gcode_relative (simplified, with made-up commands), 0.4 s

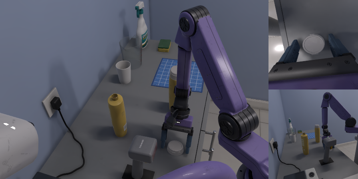R 288 108 22, -33 32 -89, 69 72 0, 80. Camera -153 422 780, 70 -28 -66, -43 -90 -8

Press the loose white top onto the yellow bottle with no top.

G91 G1 X-0.2 Y0.3 Z-1.3 A0.0 B0.0 C0.0 S40.0
